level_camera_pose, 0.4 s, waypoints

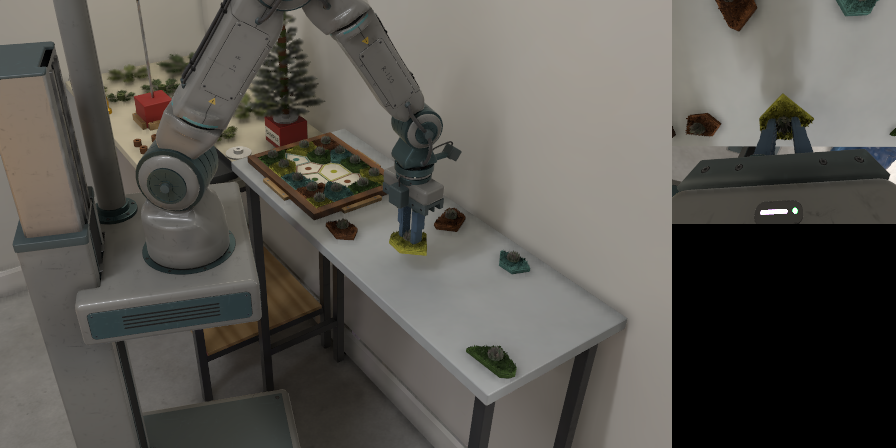R 134 761 1111, 0 100 0, 62 0 -78, 21. Camera 1621, 0 55 83, 100 1 0
R533690528500600500562500422021

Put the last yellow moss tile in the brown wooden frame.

R520690562500600500533500406017
